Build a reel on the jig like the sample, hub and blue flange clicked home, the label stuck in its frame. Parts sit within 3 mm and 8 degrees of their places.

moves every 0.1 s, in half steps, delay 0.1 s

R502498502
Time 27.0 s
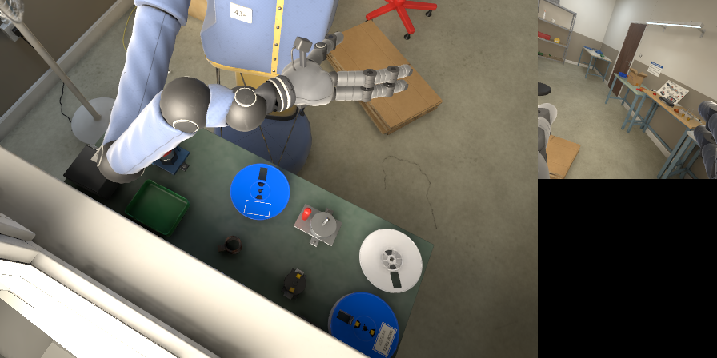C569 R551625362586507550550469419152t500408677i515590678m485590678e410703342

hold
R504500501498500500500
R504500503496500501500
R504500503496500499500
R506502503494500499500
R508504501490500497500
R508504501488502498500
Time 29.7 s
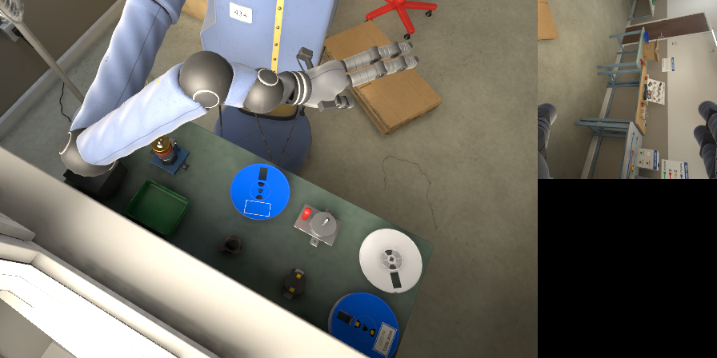C569 R560641360588532533535406499152t500408677i515590678m485590678e399680338

R505522493453492496500e474460501
R503522492451492496500e478462501
R505524491451490496500e482466500
R503524492451488496500e480466503
R501522490451488498500e480464503
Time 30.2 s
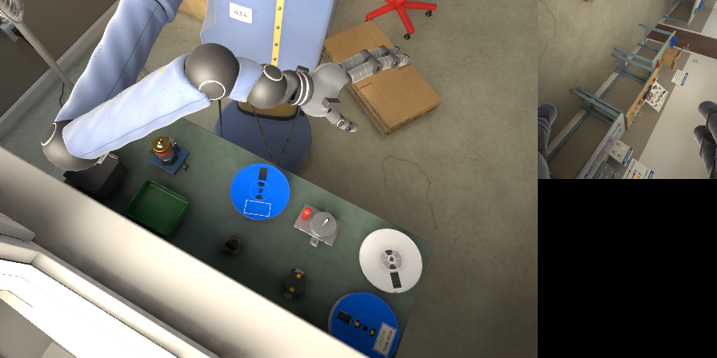C569 R560648357588542525528415543152t500408677i515590678m485590678e394671337

R498524488449486499500e476466505
R498524488449486499500e480466505
R498524486450486501500e480462505
R496524484448484503500e480460505
R494522485448482503500e479464507
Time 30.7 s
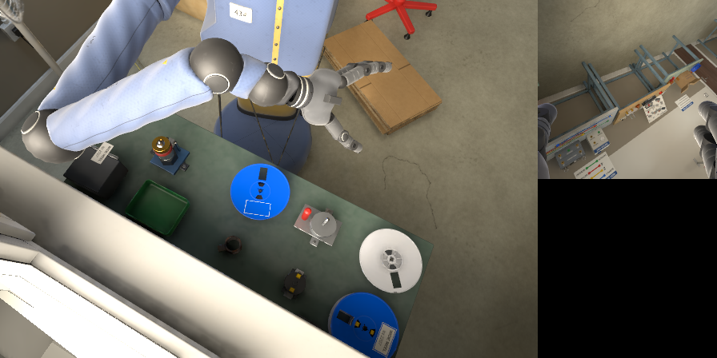C569 R560655353586550515518444581152t500408677i515590678m485590678e390661338

R492522485448482503500e481466507
R492520483448482503500e479464507
R489522481448482505500e477464509
R487520481448480507500e477462509
R485520482449480509500e477464509
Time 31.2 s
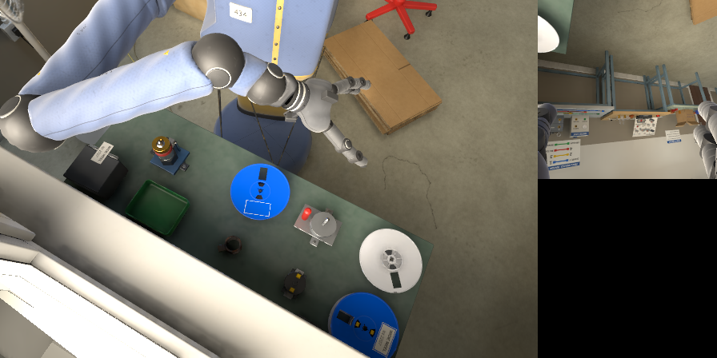C569 R557661348583556504504486599152t500408677i515590678m485590678e385650340

R485520480449480509500e477466511
R485518480449478511500e479462511
R483516480451478510500e479466513
R481516480451478512500e479466513
R479516481451478512500e482468515
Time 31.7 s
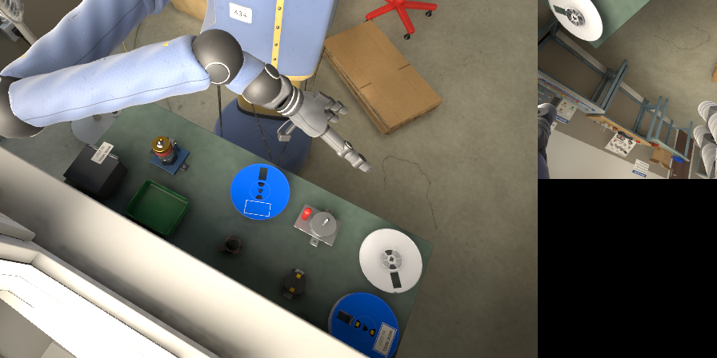C569 R551667341578562491481537591152t500408677i515590678m485590678e380640342

R481512478453478514500e479468513
R479514479455478514500e480470515
R479512479456478516500e480468515
R477512481456478516500e482468516
R477510479456478518500e480472515
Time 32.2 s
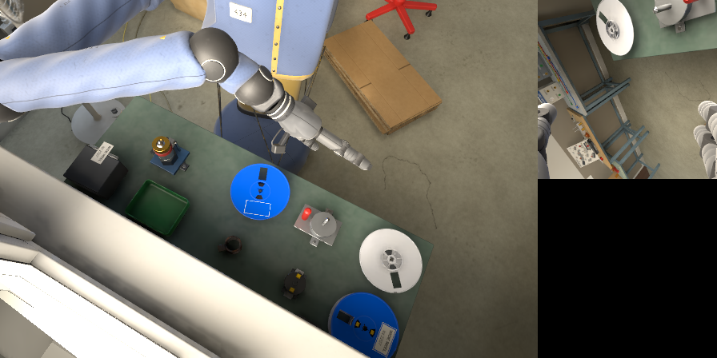C569 R546672335574565481459565564152t500408677i515590678m485590678e376630346

R475508479458478518500e482472516
R475508481462478517500e482472518
R475506481462478519500e484474516
R477504481462480519500e482472516
R478506483464480519500e484476516
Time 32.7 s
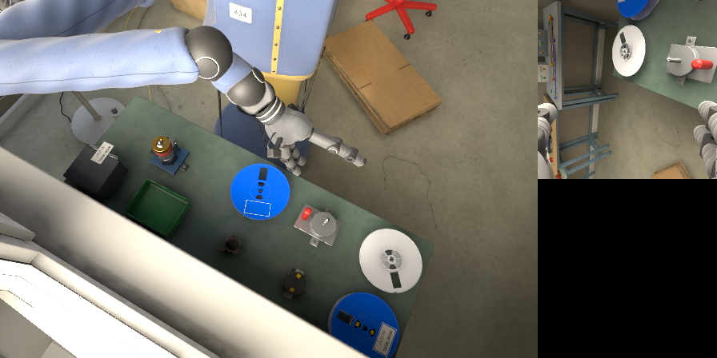C569 R537675328568567469436574520152t500408677i515590678m485590678e372621350

R476502483466480519500e482476518
R476502483466482519500e484480516
R476502485468482518500e486482516
R478504487470482520500e486484514
R478500485470484520500e486482514
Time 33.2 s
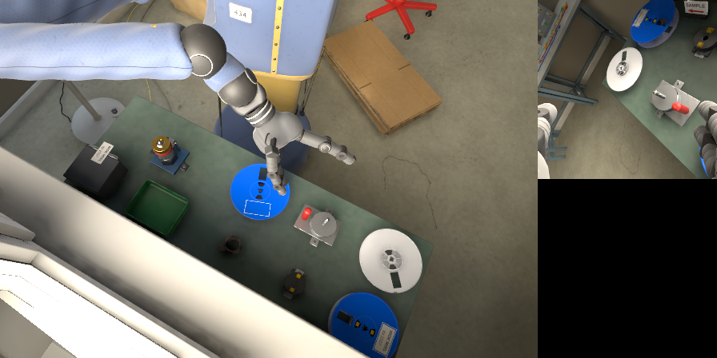C569 R530676323563567460423562484152t500408677i515590678m485590678e369614354

R478500485472484518500e484480518
R478500487474484518500e484482518
R478500489476486517500e484486516
R480498488478486517500e488488514
R483498490480488517500e489490511
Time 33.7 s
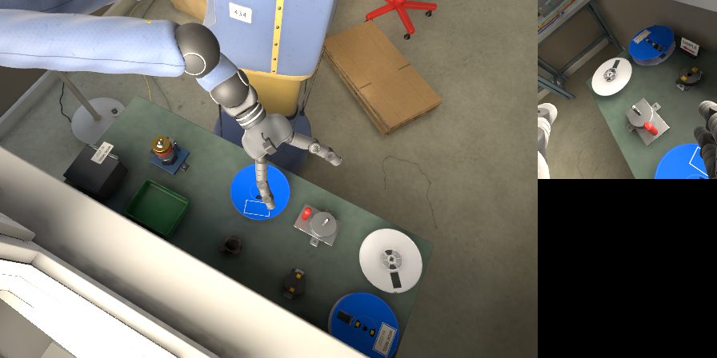C569 R524677319558566453419543460152t500408677i515590678m485590678e366608358

R483498492482488516500e488488514
R485498492482488515500e488490514
R485496492484490514500e487492512
R487498494484492514500e489492509
R489498493485492512500e491496509
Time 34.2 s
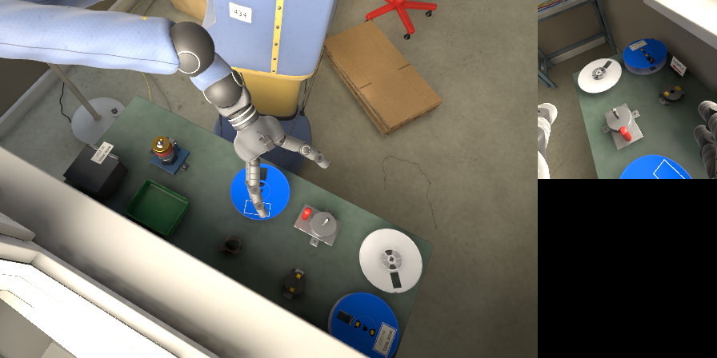C569 R518677315554566448420521443152t500408677i515590678m485590678e364604361

R489496495487492510500e489496511
R489496495489494509500
R492498497491494509500
R496498497493494507500
R496498497495496507500
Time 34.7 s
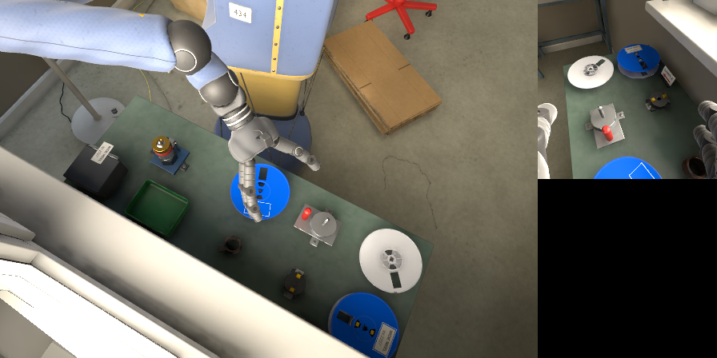C569 R514676313552565444423506436152t500408677i515590678m485590678e363602363

R496498499495498505500
R498496500496498503500e495500507
R500498502498498502500e493498507
hold
R502498502
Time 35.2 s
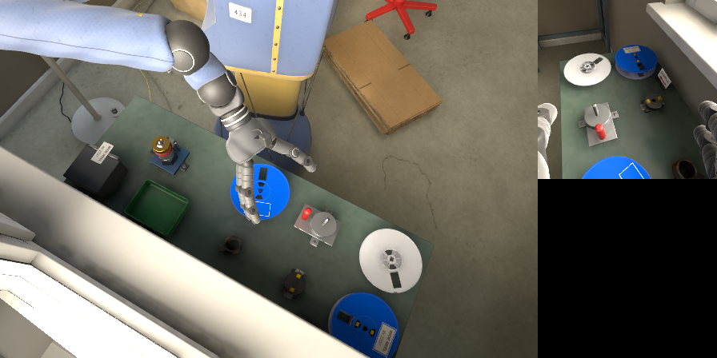C569 R513676312551564443425501434152t500408677i515590678m485590678e362601364

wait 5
R504496503
hold
hold
hold
B500502499
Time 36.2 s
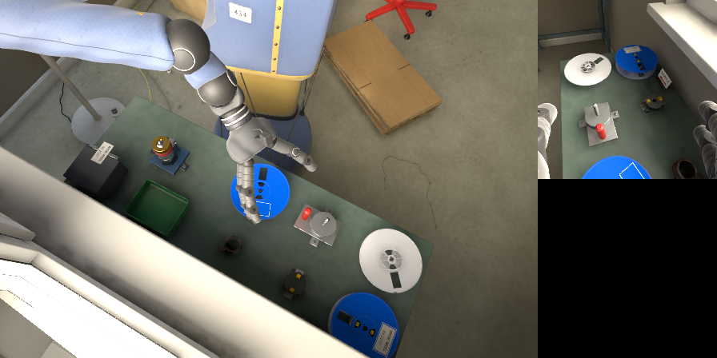C569 R513676313551564443425501434152t500408677i515590678m485590678e363600364

B499506497
B499511495
B498517492
R506498501 B498524489
B497530486
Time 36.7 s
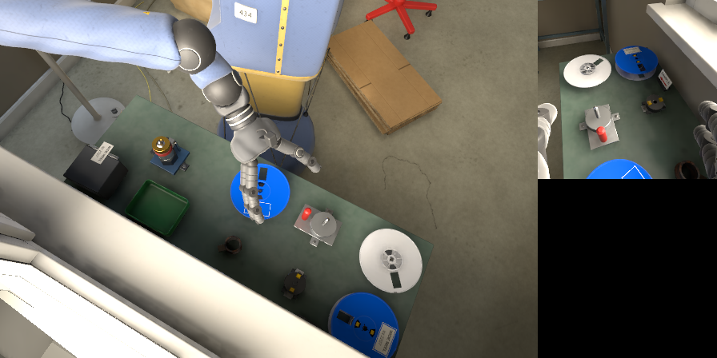C569 R515676312550564442424501435152t500408677i515590678m485590678e366600365

B497535484
B497539482
B496544479
B496550477
B496554476
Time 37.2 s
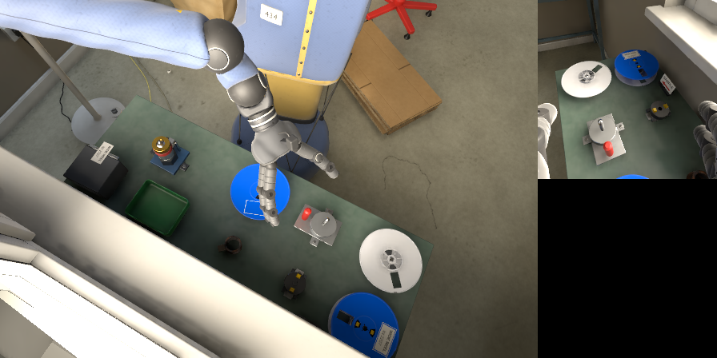C569 R524676310546564439420501440152t500408677i515590678m485590678e379600373

B495558474
B495561472
B495564470
B495568468
B495569468
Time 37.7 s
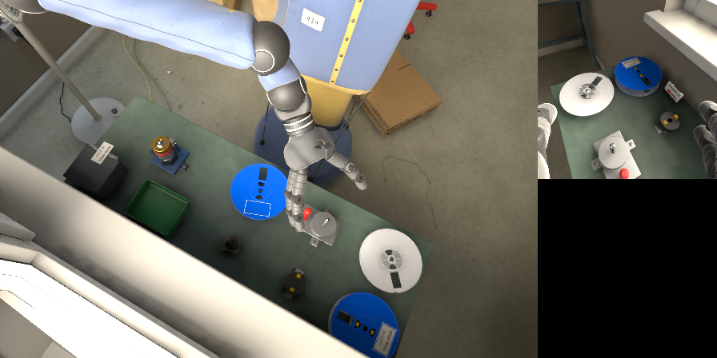C569 R541676305539564434414501449152t500408677i515590678m485590678e401600382

B495571467
B494573467
B494573467
B495573466
B495573466
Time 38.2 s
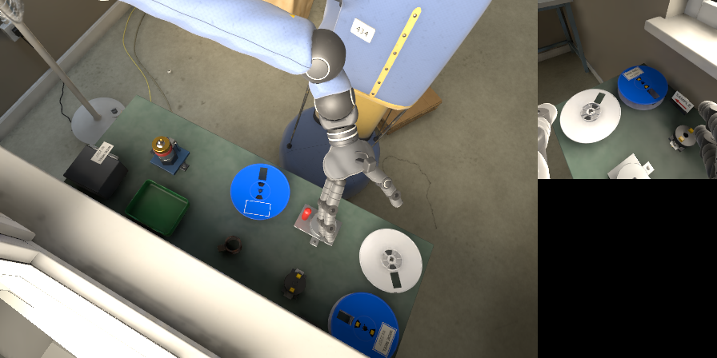C569 R559676297530564430408501461152t500408677i515590678m485590678e429600391

B495572467
B495572467
B494571467
B494567469
B495565470
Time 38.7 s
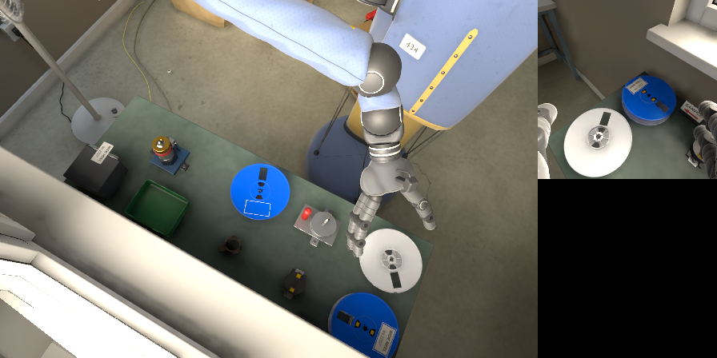C569 R575676287521564427404501472152t500408677i515590678m485590678e458600397

B496562471
B496558473
B495554475
B495551477
B496546479
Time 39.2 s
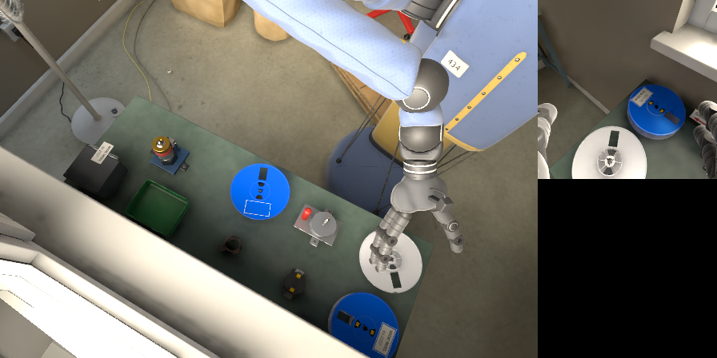C569 R586676278514564425402501482152t500408677i515590678m485590678e483600399

B497541481
B497536483
B497531486
B498525488
B499519491
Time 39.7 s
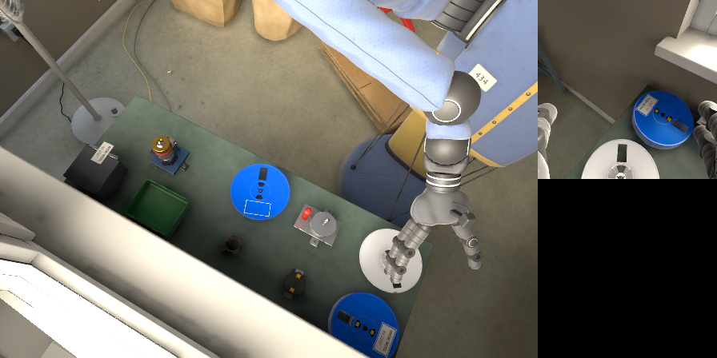C569 R594676271509564424401501489152t500408677i515590678m485590678e500600399

B499513494
B499507497
hold
hold
hold
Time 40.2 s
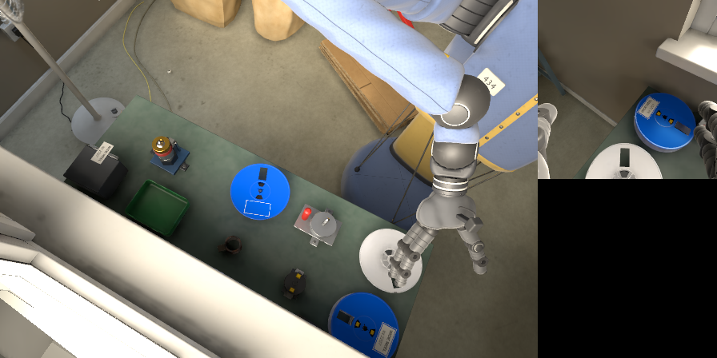C569 R596676268508564424400501491152t500408677i515590678m485590678e504600398

hold
hold
Rt500496498i500504498m500504498
Rt500487492i500513493m500513493
Rt500479485i500522486m500522486
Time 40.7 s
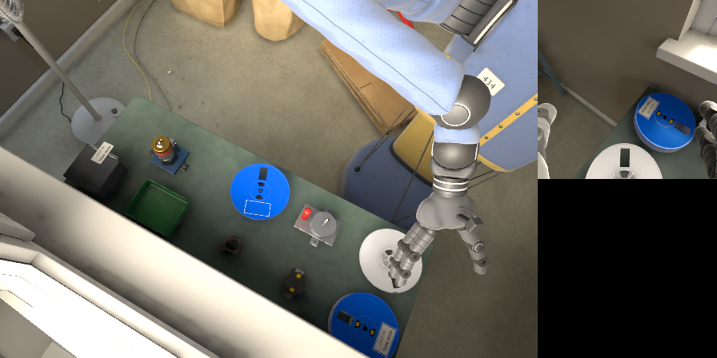C569 R596676268508564424400501491152t500406676i515592677m485592677e504600398

Rt500477482i500524484m500524484
Ri500518487m500518487
hold
Ri500504497m500504497
hold
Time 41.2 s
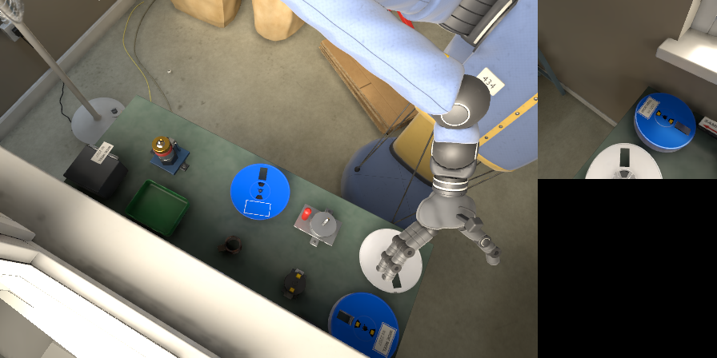C569 R596676268508564424400501491152t500382657i515618661m485618661e504600398

Rt500503503i500496502m500496502
R503508504504498501500t500505505i500494503m500494503
R501522508513494504500i500494503m500494503
R500544514523488509500t500505505i500495504m500495504
R501566520534482512500t500504503i500497502m500497502
R501580524542478515500t500514508i500489506m500489506e515492458
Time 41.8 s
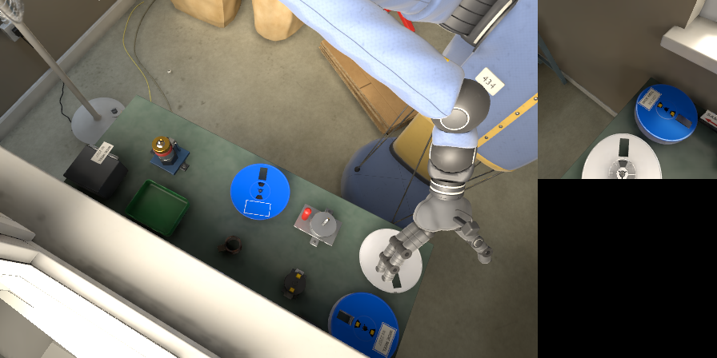C569 R595682270509571431401498486152t500386662i515612664m485612664e505600396

R499584526546476516500t500504503i500496502m500496502e525486442
R499584526544476514500t500500501i500500501m500500501e528492436
R499578524542480513500t500495498
R500556518532486512500i500502499m500502499
R503534510519490508500t500499499
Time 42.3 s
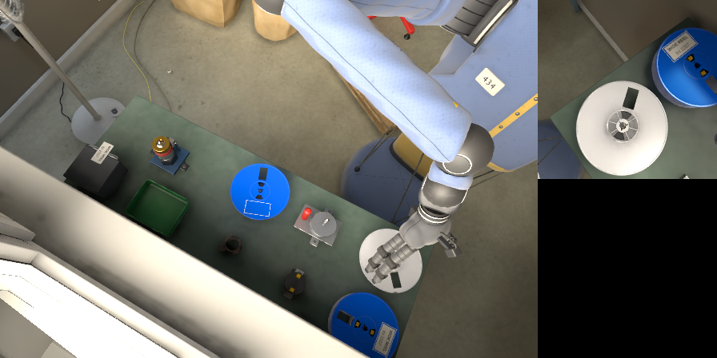C569 R594705278510593466407497464152t500391666i515608667m485608667e511598381

R503516506511494505500
hold
hold
hold
R502508502
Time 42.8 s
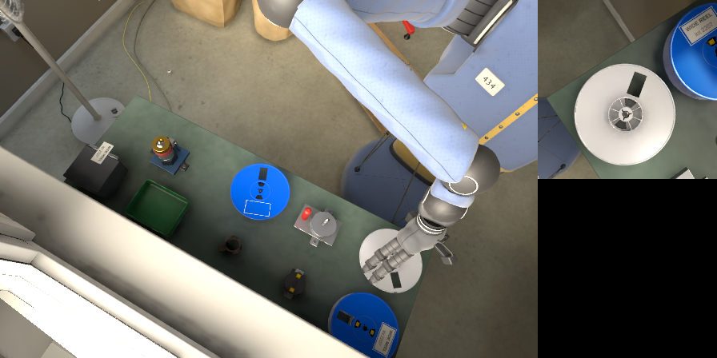C569 R594710280508597475409497459152t500390665i515608666m485608666e514598375

R502524502
R502546502
R502560502500502500500
R503568504e488546487
R503566504e490544487
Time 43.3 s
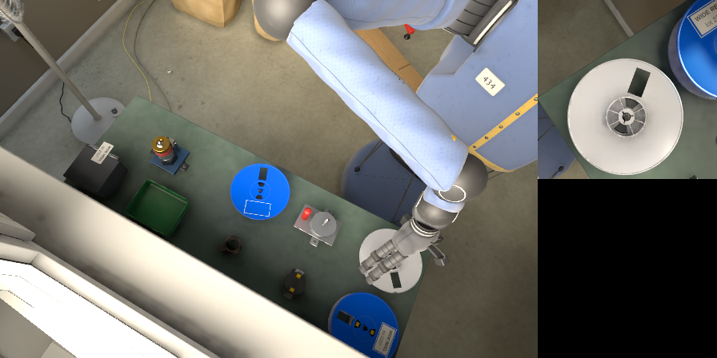C569 R594720280508597476409497459152t500390665i515608666m485608666e513604372

R504556503e492540489
R504546503
R502530502
R502518500
R502508500
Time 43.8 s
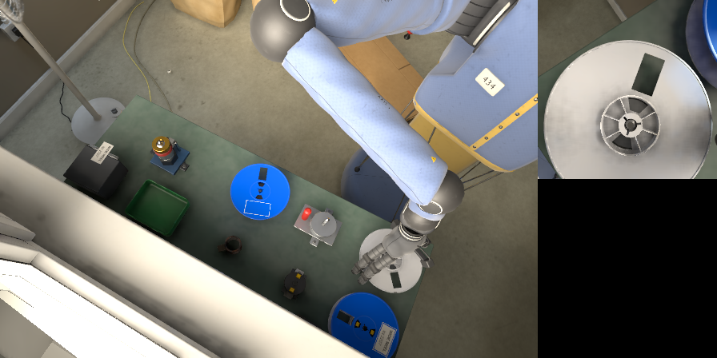C569 R594734281508597476409497460152t500390665i515608666m485608666e512613369

hold
hold
Rt500505504i500496503m500496503
Rt500513509i500488509m500488509
hold
Rt500513508i500488508m500488508
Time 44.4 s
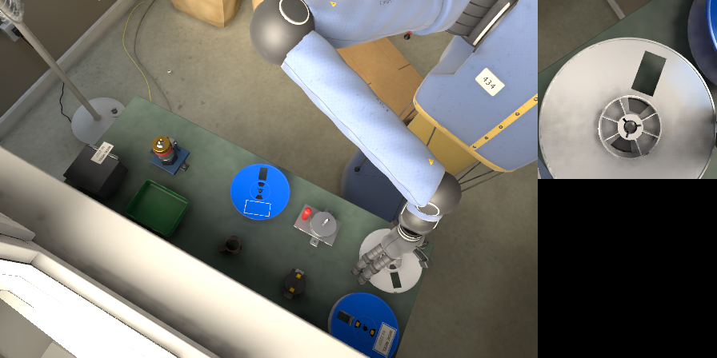C569 R594735281508597475409497460152t500394668i515605669m485605669e512614368

Rt500502501i500499500m500498501
Rt500506503i500496501m500494502
Rt500512505i500492503m500489504
Rt500514506i500490504m500488505
Rt500514506i500489504m500488505
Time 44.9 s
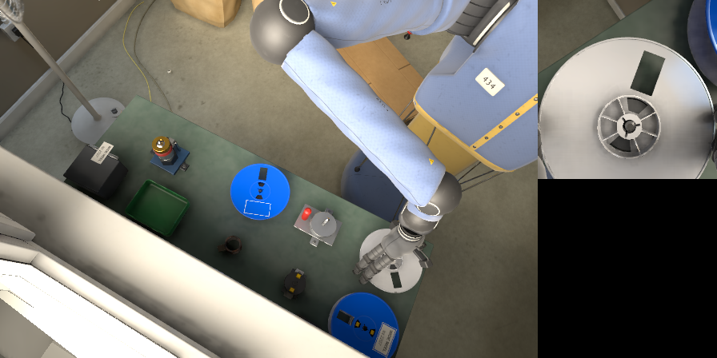C569 R594735281508597475409497460152t500401672i515599673m485600672e512614368

Ri500489505
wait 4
R502492500
R502484500
R504468499
R504454499
R504434499
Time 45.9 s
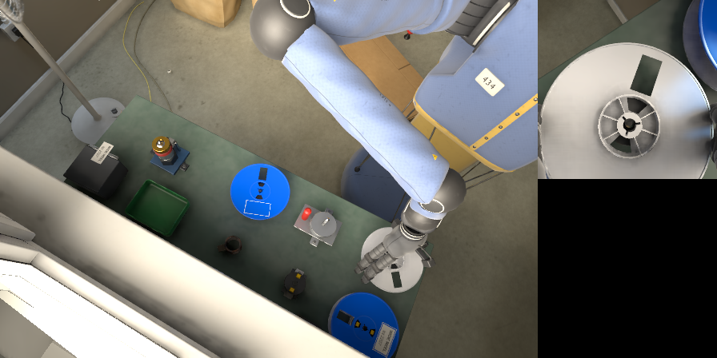C569 R594731281508597475409497460152t500401672i515598674m485600672e512612369

R502418502500502500500m500488506e502450528
R498416502500506500500e504446530
R493426505500514500500e502454530
R481448511500530500500e498470529
R470472518500544500500e497482525
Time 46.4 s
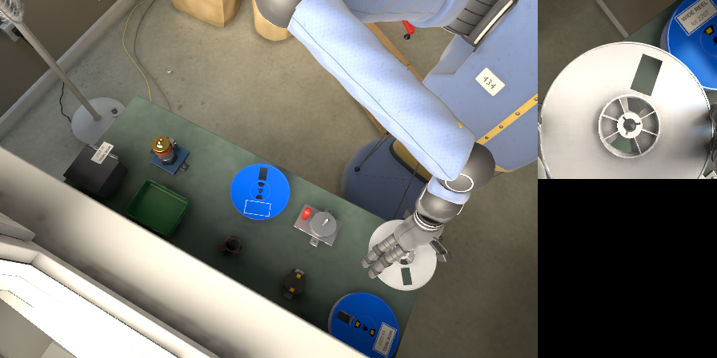C569 R593711282506596474405497468152t500402673i515598674m485600673e513598376

R462488521500554500500e498488518
R458496522500560500500e498490514
R458498522500562500500
R459498524502560502500
R459498524502562502500e508482501
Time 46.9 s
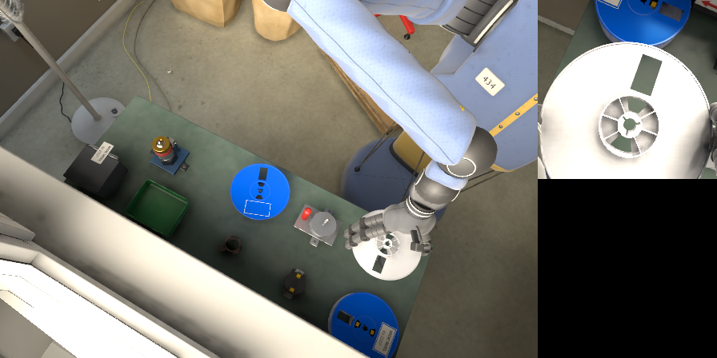C569 R581709288493596474402498520152t500402673i515598674m485600673e513594381

R459500524502562502500e522452501
R459498524502562502500e522452501
R458496522500562502500e524452501
R458500522500560500500e526454501
R456498522502560500500e518470500
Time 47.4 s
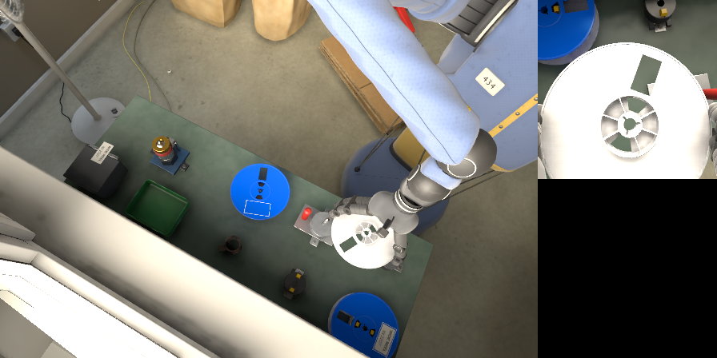C569 R568709295479596483430498571152t500402673i515598674m485600673e518584381

R457498524502560502500i500492503m500486505e518470500
R457498524502562502500e524464499
R459496524502562502500e514480498
R459496524500560502500e502494502
R458498522500558500500e514478502
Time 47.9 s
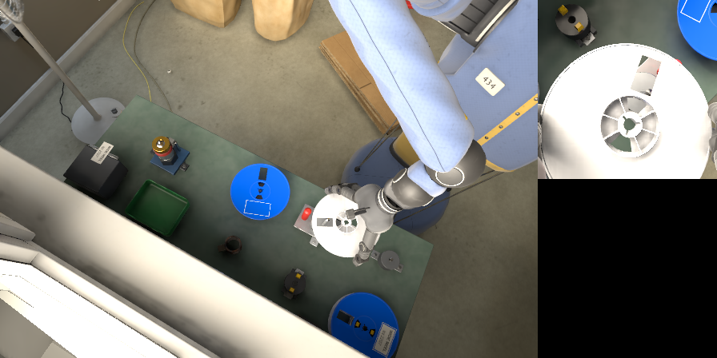C569 R556709302473596498481497598152t500402673i515597674m485599672e524575381

R460498519502556500500e514478502
R472502514502542502500
R481512511500526502500
R493518505500512500500
R500518502500504500500
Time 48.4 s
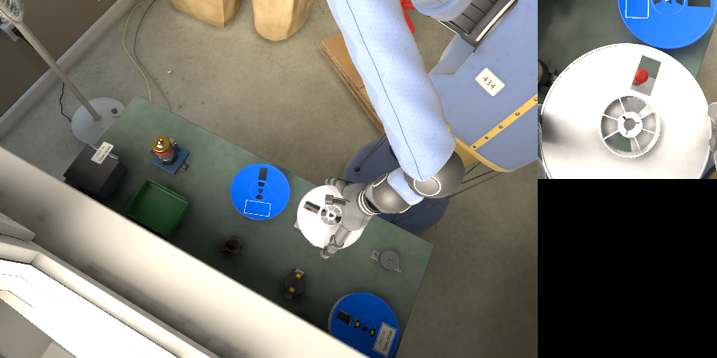C569 R547711306474596508520497598152t500402673i515597674m485599672e525573382

R502510500
R504502499
hold
hold
R502502500503500506500
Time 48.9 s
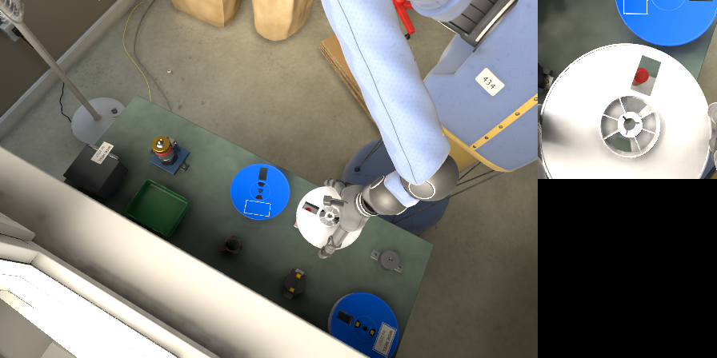C569 R547713306475596508521497598152t500402673i515597674m485599672e524575381

R502508498506500511500
R501516496506500515500
R504522497506500517500
R502526500506500511500e520512453
R502530502e504518471
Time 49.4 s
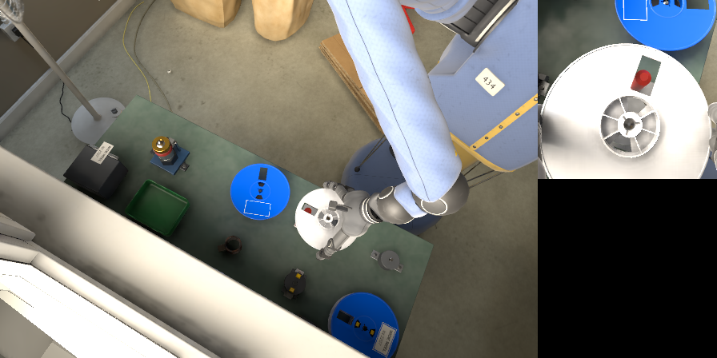C569 R547718306464592513521495598152t500402673i515597674m485599672e529575370

R502540502e493530479
R502548500
R502546500
R502536500t500511505m500486506
R502524502
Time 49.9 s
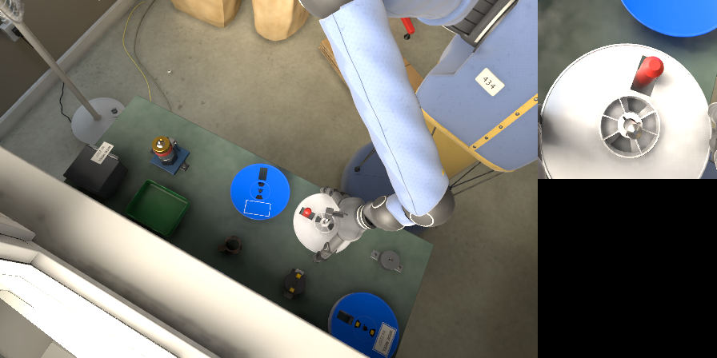C569 R547729306464592514521494598152t500402673i515597674m485600672e529582363

R502514500
R502504500
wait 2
Rt500509504i500494503m500489505
Rt500503502i500498501m500496502
R502496500t500499500i500501500m500501500
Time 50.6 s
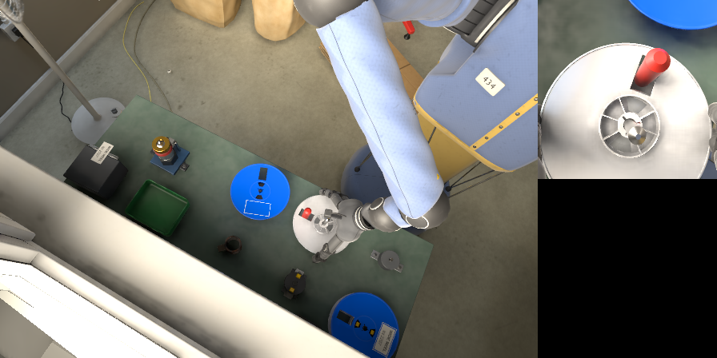C569 R547732306464592513521494598152t500401672i515597674m485599672e528585362

Rt500498498i500502498m500502498
R502496500t500498498i500503497m500503497
Rt500496497i500504497m500504497
Rt500488492i500511492m500512492
Ri500511493m500509494
Rt500492494
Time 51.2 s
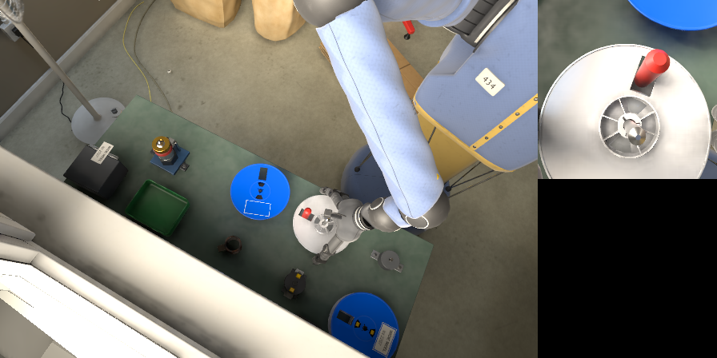C569 R546732306464592513521494598152t500395668i515603670m485605668e528585362

Ri500504497
hold
R504494499t500509506i500493505m500493505
R504482501t500514510i500488509m500489508
R502464502i500488509m500487509
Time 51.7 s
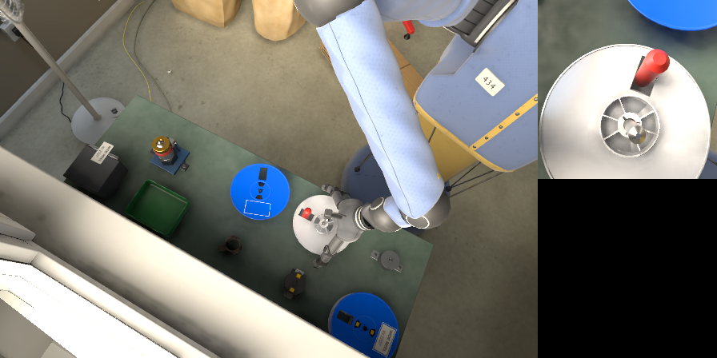C569 R547732306464592513521494598152t500388663i515610665m485611664e528585362

R502438500t500511507i500488508m500488508e509460523
R502420500t500511506i500488507m500489507e514448530
R502412500t500510504i500488505m500489505e515446536
R502416498500496502500i500488503m500489504e519448534
R499432492499488504500t500505501i500489501m500490502e529446524
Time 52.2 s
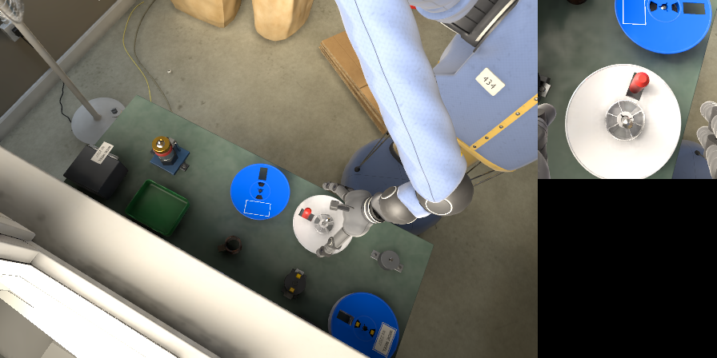C569 R547713306463592513521495598152t500409676i515590678m485591677e531573369

R496456486497482506500i500488500m500487501e526458515
R491482479497472510500t500504500i500489500m500488500
R486500474496464513500t500509500i500489500m500489500
R486508472494460513500t500511500i500489500m500489500
R488506473494460513500t500510500i500488500m500489500
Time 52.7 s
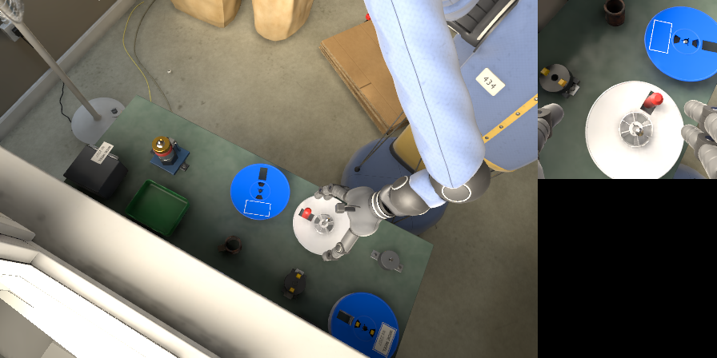C569 R544706300454589500496498600132t500418677i515572678m485574678e537564373

R488506473494460513500t500508500i500488500m500489500e491504507
R488506473492460513500t500508500i500495500m500490500
R486506472492458515500t500508500i500495500m500496500
R484506474494460513500t500509500m500496500
R484506472494460513500t500510500e448542535
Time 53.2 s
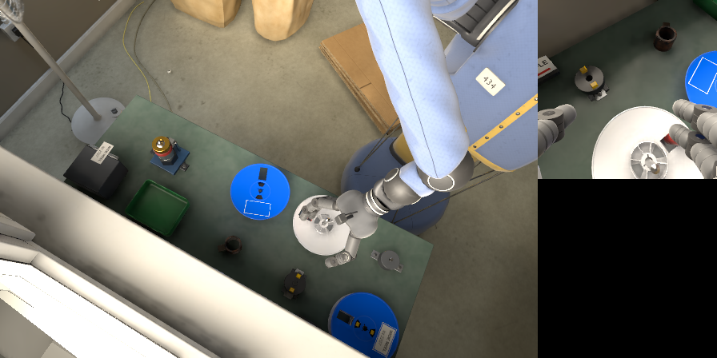C569 R539708292448582476459500591106t500431677i515560678m485560678e534565375

R486506472492460513500t500504500i500495500m500495500e424570548
R486508474492460513500t500499500i500499500m500500499e417578557
R484506474492460513500t500502500m500499500
R484506472492458513500t500514500i500490500m500490500
R486506470492458513500t500502499i500501500m500501500
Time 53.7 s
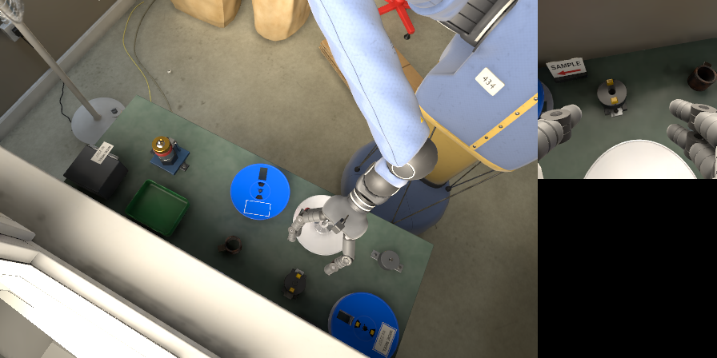C569 R534711284453575453428498569097t500438677i515557678m485558678e519579386

R484504470492458513500t500500499m500502500e435578587
R484506472492458513500e425606603
R482506472492458513500e431606606
R482506472491460511500
R484504472491460511500
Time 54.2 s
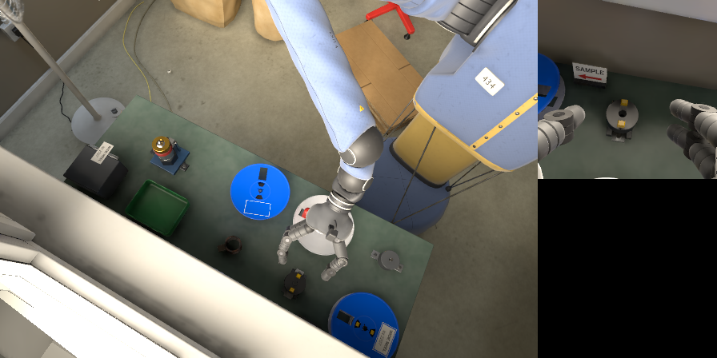C569 R530713275466567434408490538095t500440676i515557678m485558678e503598408

R486502474493464511500
R491500481495474507500
R494500489495482505500
hold
hold
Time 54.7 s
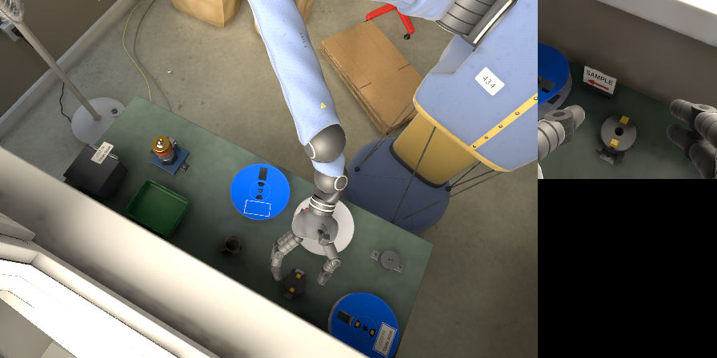C569 R527715270478562424402484515095t500440676i515558678m485558678e497610421

hold
hold
R503504496t500506500i500495500m500495500
R503516494
R501532490m500495500
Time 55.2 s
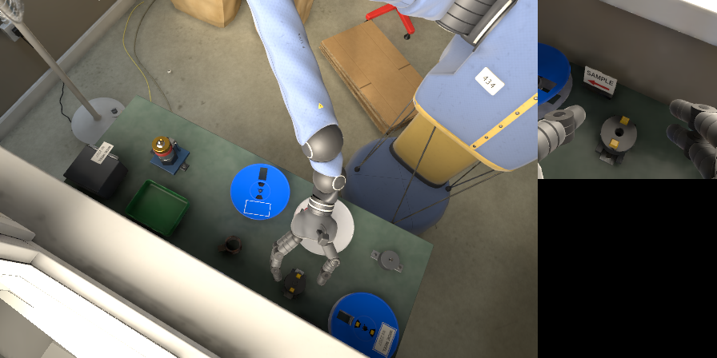C569 R527715269479561424402484515091t500443676i515556678m485556678e497612422

R500544486500500498500t500505500i500495500m500495500e494530483
R500548486t500505500i500495500m500495500
R501546490i500496500
R501540494t500518498i500486499m500486499
R502532498t500506500i500495500m500495500
